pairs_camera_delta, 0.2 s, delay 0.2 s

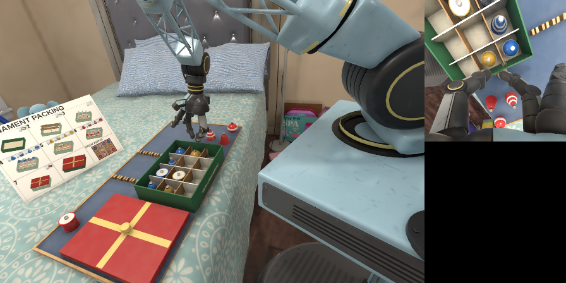R -69 -26 897, -4 89 45, -64 -37 67, 16, tips 0 -20 176, 30 121 160, 0 19 178, -30 124 158. Base. Camera 570, -12 -84 -54

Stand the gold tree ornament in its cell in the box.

position x=+8 y=-13 z=+42 rotation rx=-10.9 ry=-11.9 rz=-3.4 grip=+1 thumb thumb_x=+0 thumb_y=+0 thumb_z=+0 index index_x=+0 index_y=+4 index_z=-3 middle middle_x=+0 middle_y=+0 middle_z=+0 ring ring_x=+0 ring_y=+2 ring_z=-2 | base forward=+0 left=+0 turn_left=+0.0
